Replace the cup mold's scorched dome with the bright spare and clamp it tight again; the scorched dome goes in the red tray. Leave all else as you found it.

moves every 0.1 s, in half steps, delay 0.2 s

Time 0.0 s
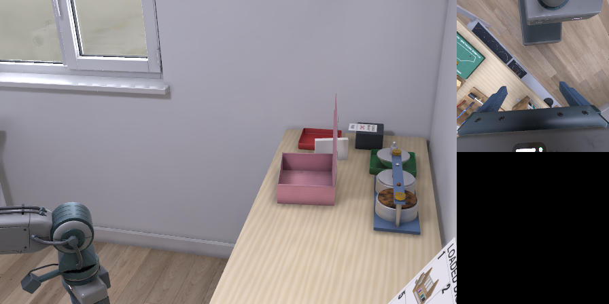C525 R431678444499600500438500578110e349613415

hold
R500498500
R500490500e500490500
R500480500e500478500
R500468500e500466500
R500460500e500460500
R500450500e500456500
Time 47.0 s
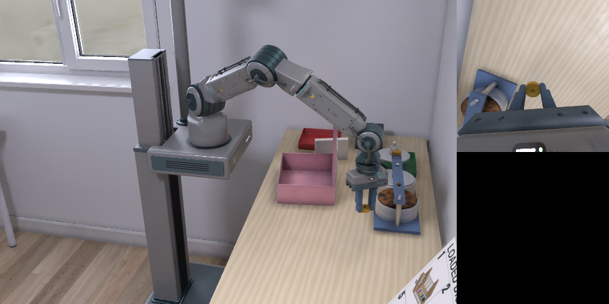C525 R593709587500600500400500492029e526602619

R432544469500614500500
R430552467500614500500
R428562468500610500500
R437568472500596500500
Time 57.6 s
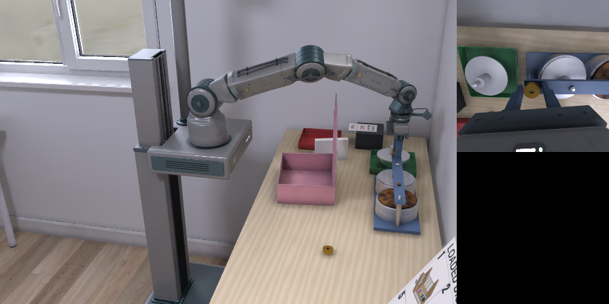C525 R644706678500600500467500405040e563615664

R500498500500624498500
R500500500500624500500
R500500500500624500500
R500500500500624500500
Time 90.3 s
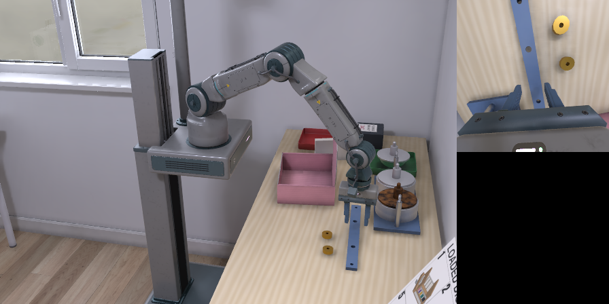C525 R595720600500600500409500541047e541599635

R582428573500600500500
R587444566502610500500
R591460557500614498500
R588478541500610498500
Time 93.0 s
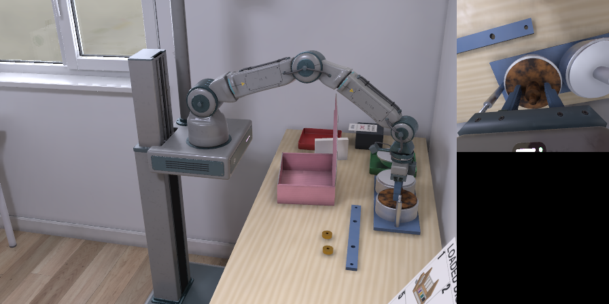C525 R631718623500600500537500593047e562617658

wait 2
R500500500500500500460
R500500500500500500460
R500500500500500500460
hold
R500498500500500500460
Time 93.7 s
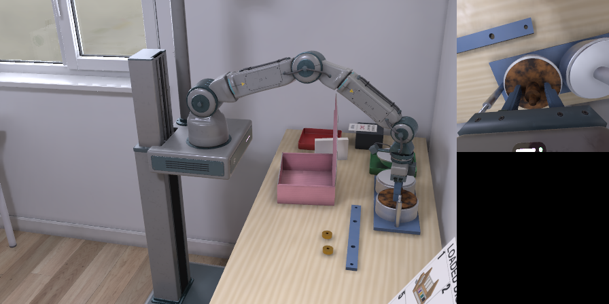C525 R631718623500600500537500593046e562617658

R500498500500500500490
R500498500500500500490
R500498500500500500490
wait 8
R500474500
R500450500
R500426500
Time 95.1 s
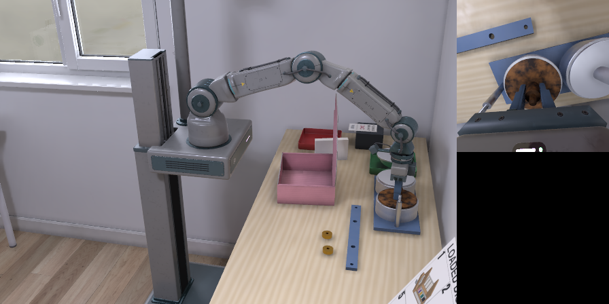C525 R631718623500600501538499593027e562616658

R499416504
R502410522
R505408546500498500500
R505414576500496500500e484446554
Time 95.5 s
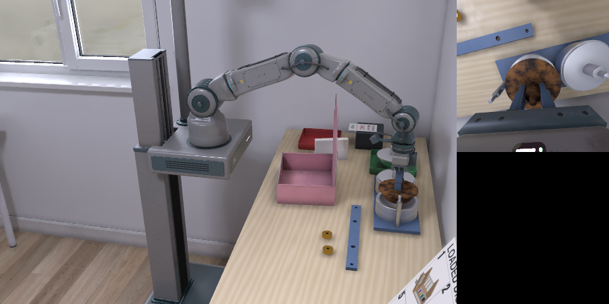C525 R631705624500600500538500593027e559608660

R505424595500496500500
R504440609500494500500
R501450614500492500500
R497460619500490500500
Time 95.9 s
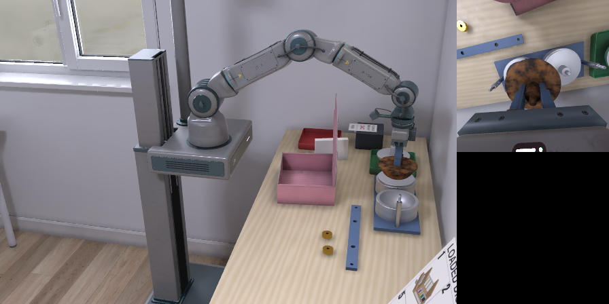C525 R632689639500600500535500594027e556598672

R496466621500488500500
R492472622500486500500
R488476621502482500500
R484482622502480500500
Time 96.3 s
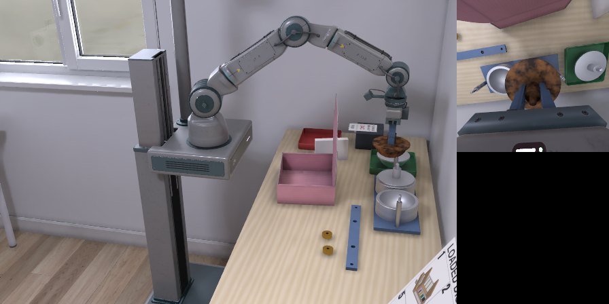C525 R631683663499600500528500596027e552590684

R481486620500478500500
R479490620500474500500
R475492621500472500500
R471496620502472500500
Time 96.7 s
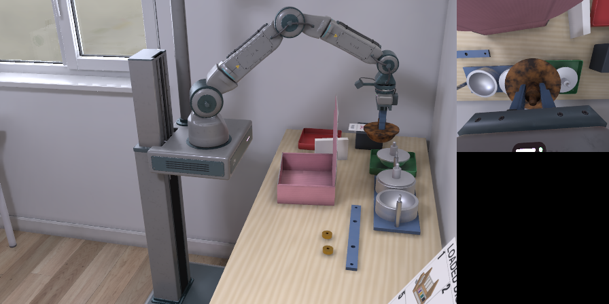C525 R628681687499600500514500599027e548586694

R467498619500472500500
R463504618500470500500
R462506616500470500500
R455510613502470500500
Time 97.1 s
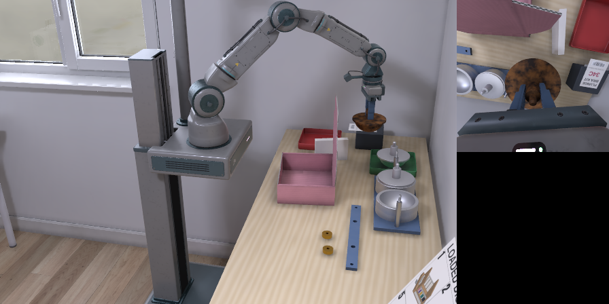C525 R623681708499600500497500600027e545584701

R453514611502470500500
R451518610500470500500e482500551
R448522608500472500500
R446528607500472500500
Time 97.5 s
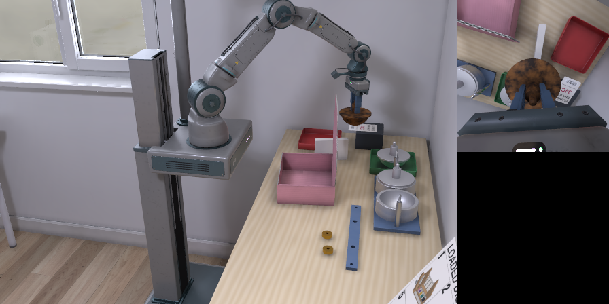C525 R614685734500600500473499596027e540583712

R441532602500474500500
R440538596500474500500
R441544590500476500500
R444556579500478500500
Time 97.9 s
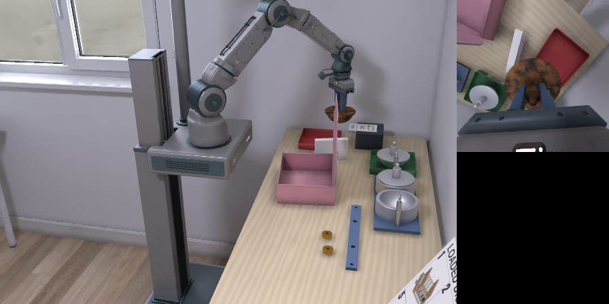C525 R602692755500600500456500590027e537585722

R451564563500480500500
R467558539502484500500
R483544518502490500500
R496522501500496500500
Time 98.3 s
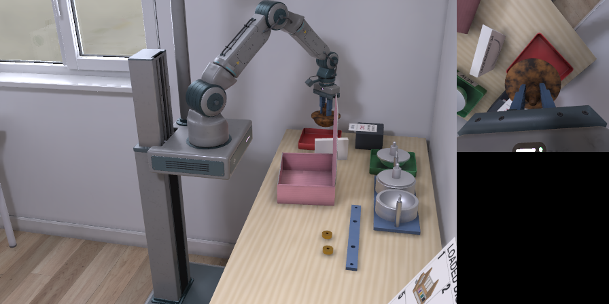C525 R592705770500600500442500582027e538590730

hold
hold
hold
hold
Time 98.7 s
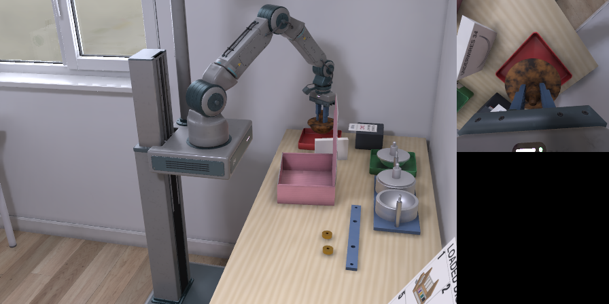C525 R591710771500600500440500580027e539592731

R500514500
R500534500
R498546498
R500540500
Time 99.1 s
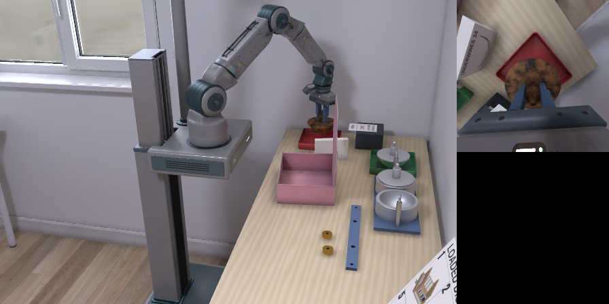C525 R591712771500600500440500580027e540595732

R498528498
R500518498
R500506500
hold
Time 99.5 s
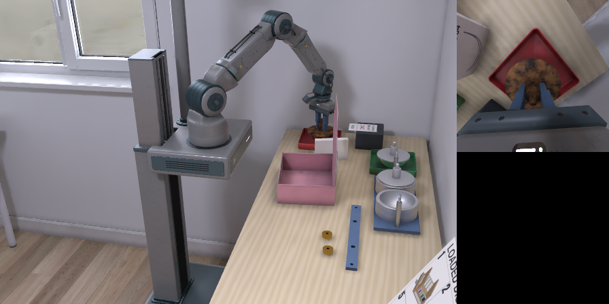C525 R591721771500600500440500580027e542599734

hold
R498502498500500498520
hold
R498502498500500500500
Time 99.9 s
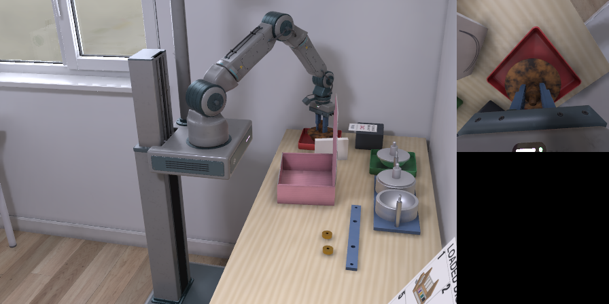C525 R591722771500600500440500580030e542599734

hold
hold
hold
hold
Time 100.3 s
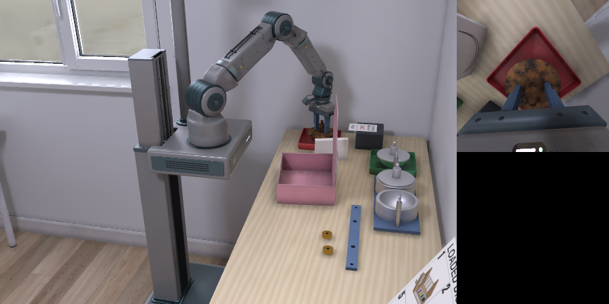C525 R591722771500600500440500580047e542599734

hold
hold
R500502498
hold
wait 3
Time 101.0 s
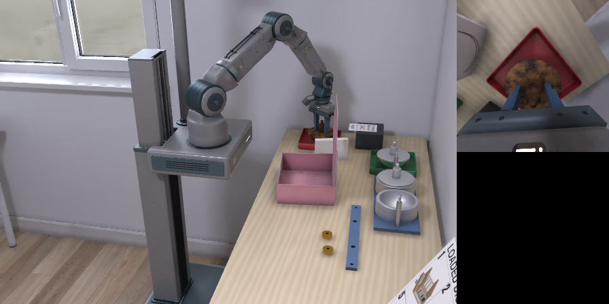C525 R591722771500600500440500580047e543600734

R500476500
R500452500
R500434500
R502432498500502500500
R512424487500506500500
R525418471500510500500
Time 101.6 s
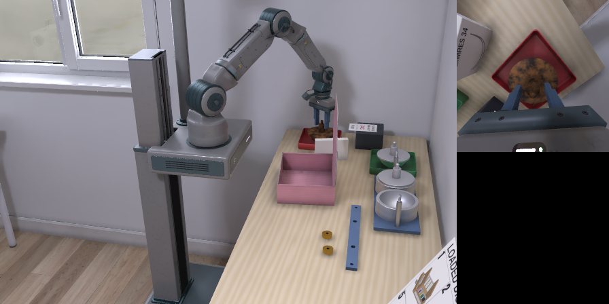C525 R591713771500600500440500580047e539593731

R548424443502514498500
R570444423502518498500
R584466410502522498500
R589484405501526496500
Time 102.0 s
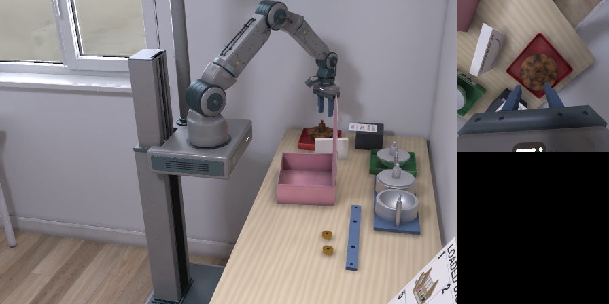C525 R597698763502600501446500584047e538586723

R591498404503528495500
R591508404503530495500
R593514404501530496500
R593518406501528494500e546544474
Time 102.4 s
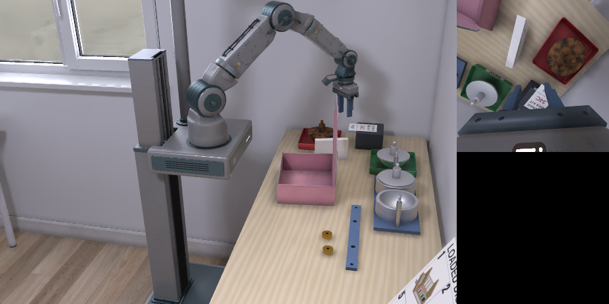C525 R615695745504600502462500593047e546590715

R594522410501524494500e549554472
R592526412501518496500
R587528417500512498500
R579526425500508498500
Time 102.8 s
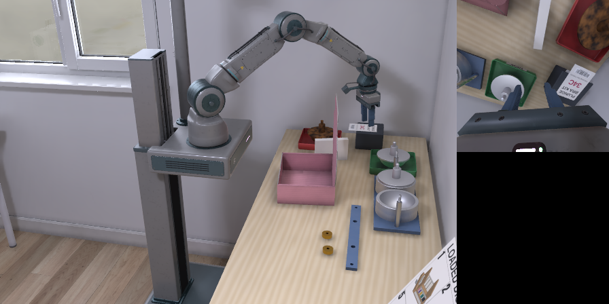C525 R632698729507600502478500598047e553597710

R562522443
R545514460500502498500
R522508479
R507502493
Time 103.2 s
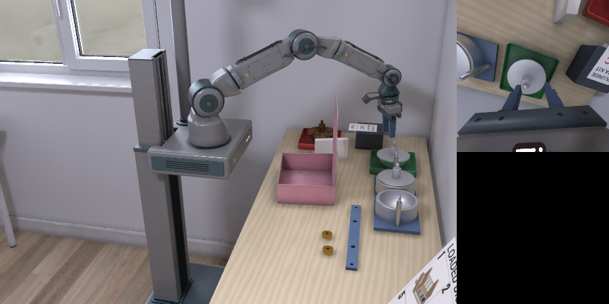C525 R649704713508600501485500599047e564613702

hold
hold
hold
hold
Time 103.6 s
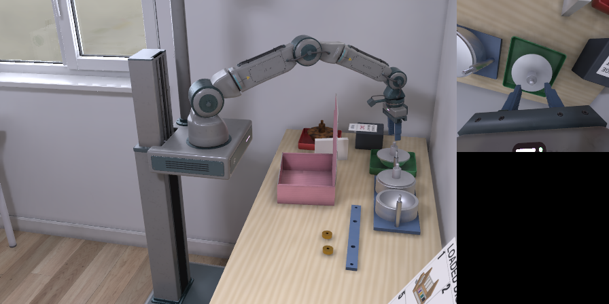C525 R651705711509600501485500599047e564614701

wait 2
R500520498
R497538496
R497550496
R502546498502502500500
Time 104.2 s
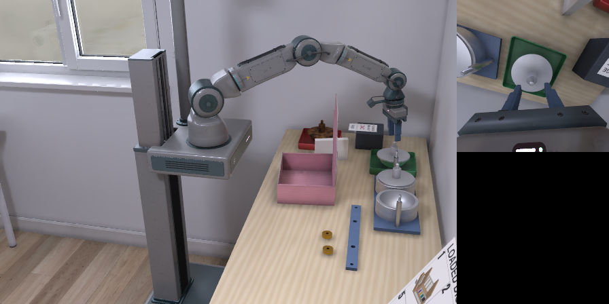C525 R651708711509600501485500599047e565616701

R504542499
R504540499
R504538499
R502534500
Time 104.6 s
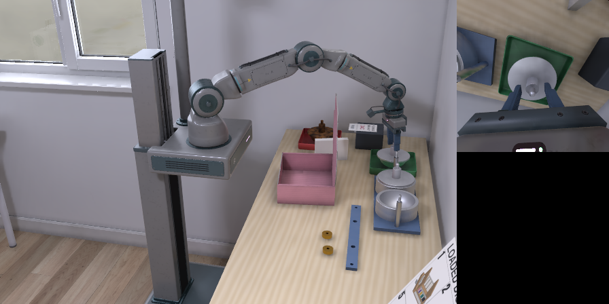C525 R651717710509600502486499599047e567621701

R502520500
hold
R500500500
hold
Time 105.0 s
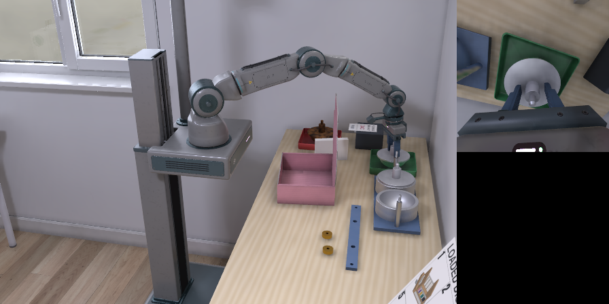C525 R652721710509600502486499599047e568625701

hold
R500500500500500500460
R500498500500500500460
R500498500500500500460
R500500500500500500490
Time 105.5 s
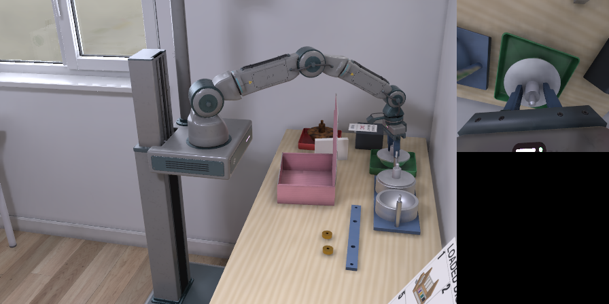C525 R652722710509600502486500599027e568625701

R500500500500500500490
R500500500500500500490
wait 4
R500474500
R500448500
R502416498500506498500
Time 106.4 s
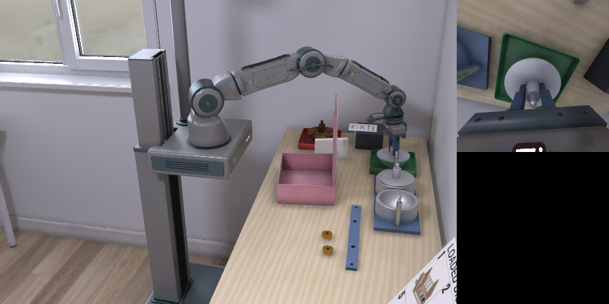C525 R651721710508600502486499599028e568624701

R496394489500512498500
R492382471500518498500
R488380451500522500500
R483394426500524500500
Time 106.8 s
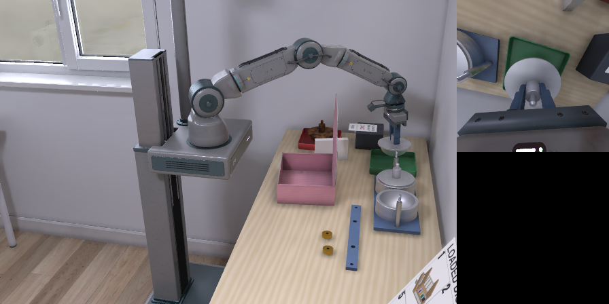C525 R651703708509600501493500600028e564613700

R479408406500524500500
R474430391500522500500
R472446383500522500500
R469466378500520500500
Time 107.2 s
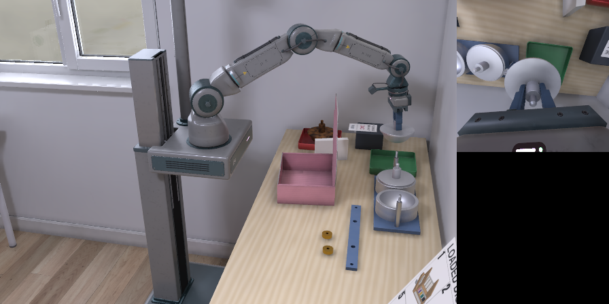C525 R647686691509600499509500600028e558600693

R470480373498518500500
R468492374498516500500
R468502374500516498500
R469512376500514498500e496496450
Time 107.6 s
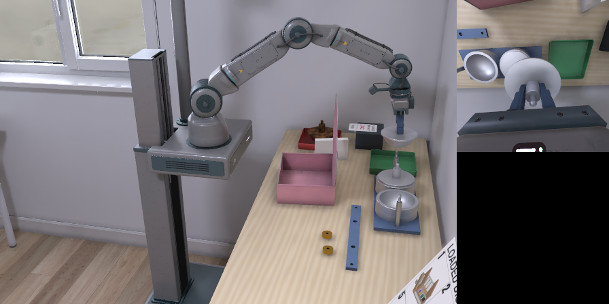C525 R642682666508600498522500598028e555595682

R469522376500514500500
R470534382498512500500
R471544386500510500500
R473554397500508500500
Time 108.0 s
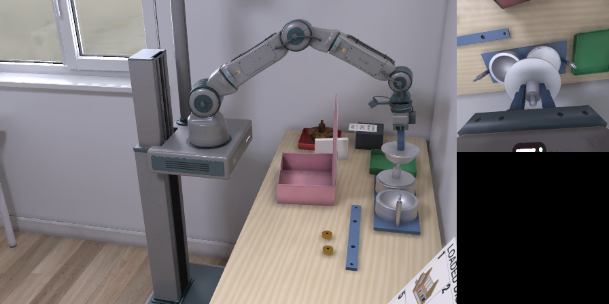C525 R637686645508600497531500595028e554594674

R476562413500508500500
R485562446498506500500
R491548475
R497524496500502500500
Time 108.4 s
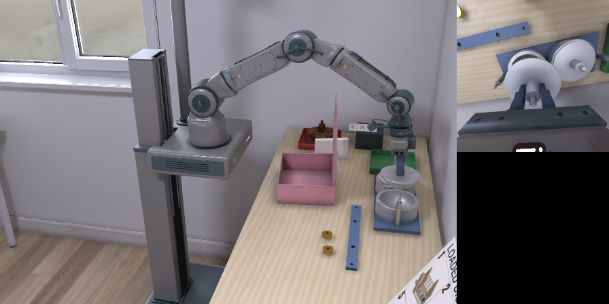C525 R632701624508600497537500593028e557602661

hold
R500494500
hold
hold
hold
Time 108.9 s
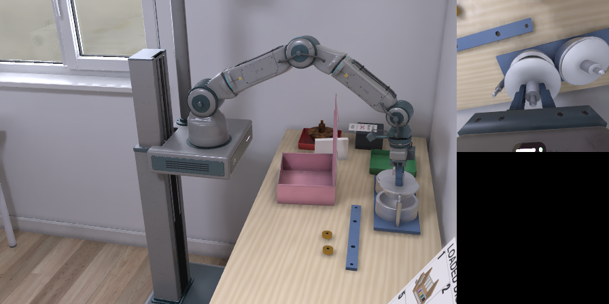C525 R632705623508600497537500593028e558605661

R498492502
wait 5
R498492500
hold
hold
R498510500
R498528500
R496540501
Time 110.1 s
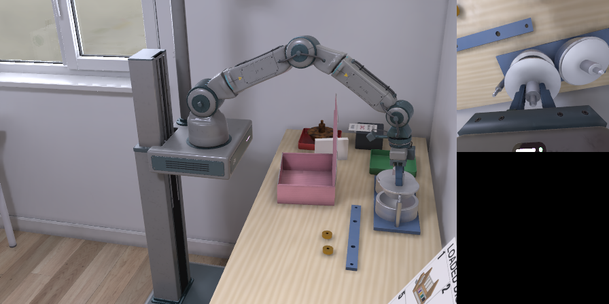C525 R632705623508600496537500593028e558605661

R496538501
R496530501
R498520500
R500512500
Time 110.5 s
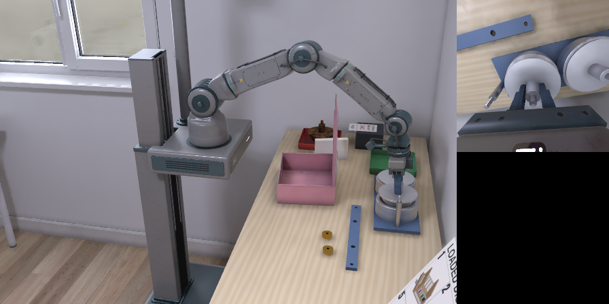C525 R631714623508600497537500593028e560609660

R498510500
hold
hold
hold
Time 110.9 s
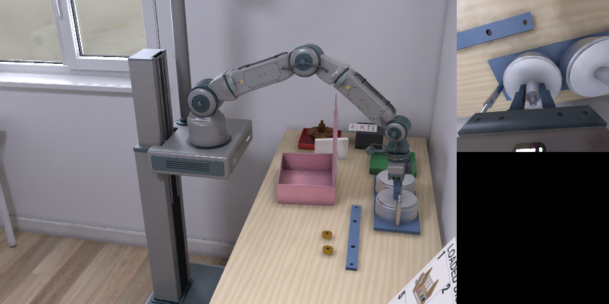C525 R631717623508600497537500593028e560611659

R498502500498500500520
hold
hold
hold
hold
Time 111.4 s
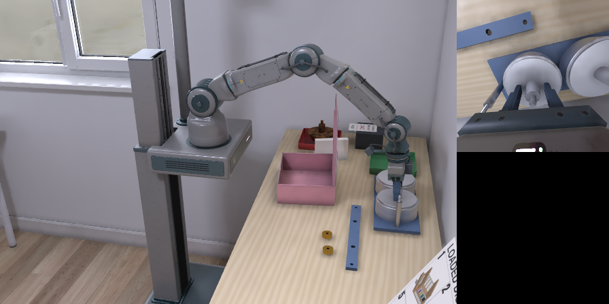C525 R631717623509600496537500593048e560611659

hold
R500500500
R500496500
R500476500
R500454500
R500438500500494500500
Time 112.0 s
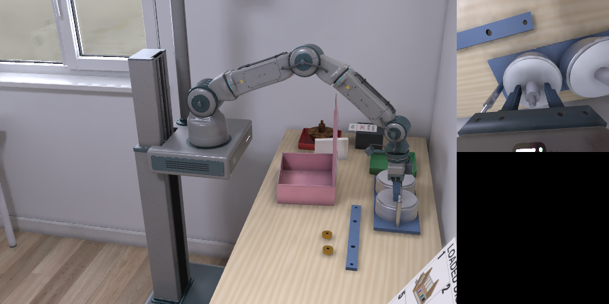C525 R631717623508600496537501593048e560610660

R496438501500486502500
R485444497501462504500
R467458490501436504500
R445482479501412506500
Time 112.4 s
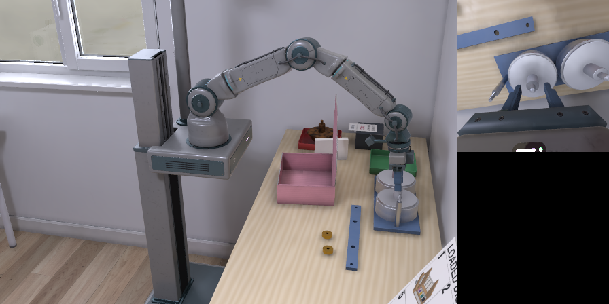C525 R631706623508600497531501595048e556603659

R428508468501398506500
R420532455499388506500
R416548446499386506500
R414558436497392507500
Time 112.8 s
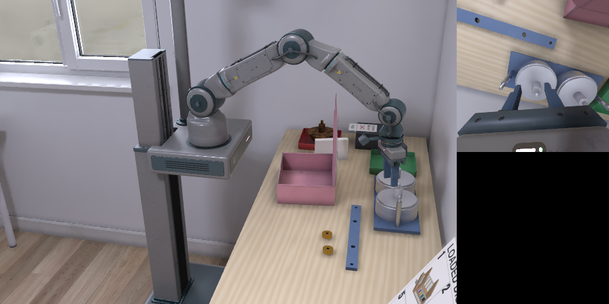C525 R619703619505600501470500595048e548598649

R413564432497402505500e469516435
R419564431496418503500e469520439
R428560437496436503500
R445546448496456503500
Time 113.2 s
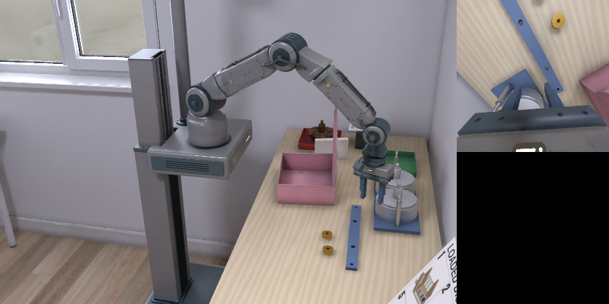C525 R602715606501600502414500552048e541600635

R462532465498470500500
R480516482500484500500
R493506493
R500500500
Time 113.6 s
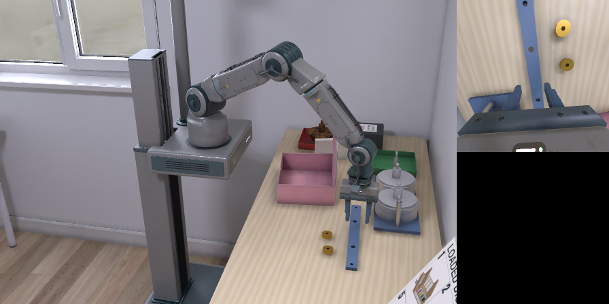C525 R592724596500600500403500525048e538604628

hold
hold
hold
hold
